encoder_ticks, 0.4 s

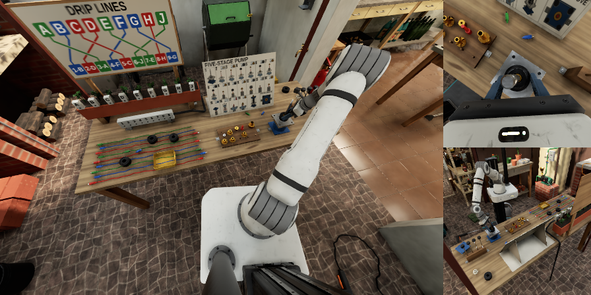R joints 37 49 90 39 47 65, 604 -278 124, 29 35 -89, 76 -64 0, 56. Torso joints 532. Base. Camera -8 146 788, 52 -3 -85, -5 -100 0
2465,2604,3074,2491,2578,2785,56,532,0,0,2048

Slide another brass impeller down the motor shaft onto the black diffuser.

2466,2598,3076,2489,2580,2788,67,532,0,0,2048
